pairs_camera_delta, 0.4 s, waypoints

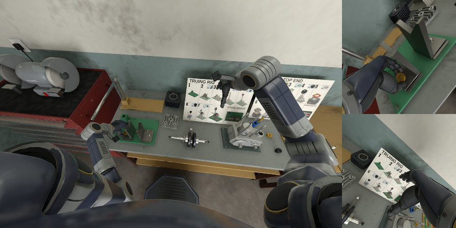R 238 -87 546, 0 57 82, 11 -82 57, 96, tips 15 -12 123, 21 106 124, 4 106 125, -13 107 122, -28 104 102. L -301 121 754, 0 57 82, -46 73 -50, 28, tips 15 -25 124, 24 -69 125, 5 -68 125, -10 -43 56, -22 -42 51. Base. Camera 729, 0 -57 -82

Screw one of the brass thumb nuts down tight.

R: position x=+0 y=+0 z=+0 rotation rx=+0.0 ry=-0.1 rz=+0.0 | L: position x=+0 y=-1 z=+0 rotation rx=-0.2 ry=-18.5 rz=-26.2 grip=+4 thumb thumb_x=+0 thumb_y=+2 thumb_z=+0 index index_x=+0 index_y=-1 index_z=+0 middle middle_x=+1 middle_y=-2 middle_z=+0 ring ring_x=+0 ring_y=+2 ring_z=+9 little little_x=+0 little_y=+2 little_z=+6 | base forward=+0 left=+0 turn_left=+0.0
